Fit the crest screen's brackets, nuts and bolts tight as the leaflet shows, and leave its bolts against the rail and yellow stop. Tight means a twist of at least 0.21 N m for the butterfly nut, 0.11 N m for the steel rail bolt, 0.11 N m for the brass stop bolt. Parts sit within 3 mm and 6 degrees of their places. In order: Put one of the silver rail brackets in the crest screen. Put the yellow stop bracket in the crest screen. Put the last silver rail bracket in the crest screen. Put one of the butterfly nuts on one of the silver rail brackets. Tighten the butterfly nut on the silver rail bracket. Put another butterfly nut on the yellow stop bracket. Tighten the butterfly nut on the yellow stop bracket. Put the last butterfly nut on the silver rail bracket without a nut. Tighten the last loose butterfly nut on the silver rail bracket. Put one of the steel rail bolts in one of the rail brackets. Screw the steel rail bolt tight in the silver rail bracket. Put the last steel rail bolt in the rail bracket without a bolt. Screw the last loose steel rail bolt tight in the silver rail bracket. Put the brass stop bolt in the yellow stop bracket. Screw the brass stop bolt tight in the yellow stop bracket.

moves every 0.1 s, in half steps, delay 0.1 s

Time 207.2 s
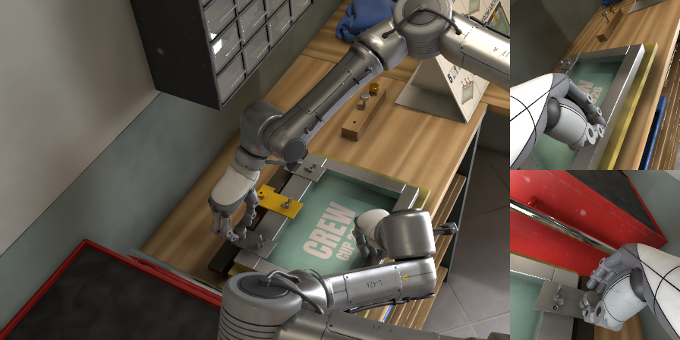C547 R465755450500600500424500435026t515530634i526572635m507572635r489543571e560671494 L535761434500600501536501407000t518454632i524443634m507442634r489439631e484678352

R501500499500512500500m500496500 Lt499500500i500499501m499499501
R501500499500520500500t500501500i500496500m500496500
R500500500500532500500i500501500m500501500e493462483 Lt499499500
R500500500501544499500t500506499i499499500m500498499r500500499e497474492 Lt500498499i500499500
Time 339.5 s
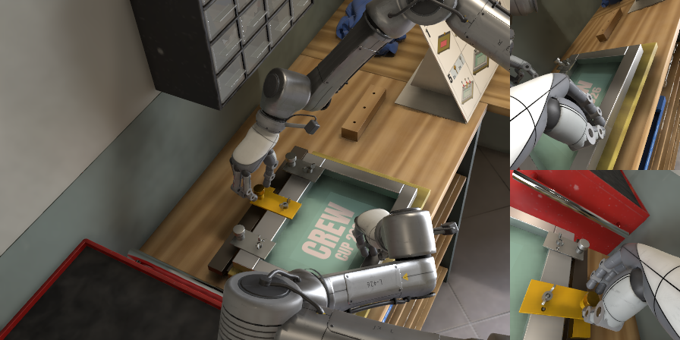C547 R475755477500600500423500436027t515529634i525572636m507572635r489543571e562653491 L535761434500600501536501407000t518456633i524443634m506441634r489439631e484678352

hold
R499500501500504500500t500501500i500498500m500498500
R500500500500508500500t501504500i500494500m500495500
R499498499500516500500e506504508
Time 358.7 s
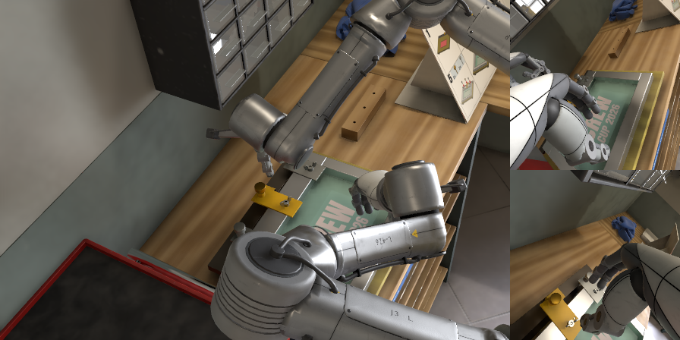C547 R484730474500600500522500597050t513518634i525584635m507584635r489543571e555643476 L535734434500600500537500407049t513482634i525416635m507417635r489416631e488652347

hold
hold
hold
hold
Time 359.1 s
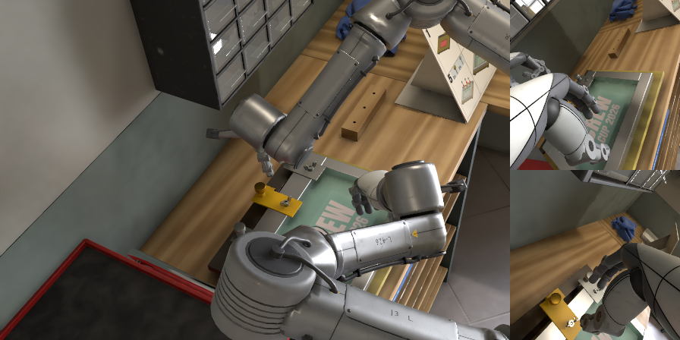C547 R484730474500600500522500597050t513518634i525584635m507584635r489543571e555643476 L535734434500600500537500407049t513482634i525416635m507417635r489416631e488652347

done
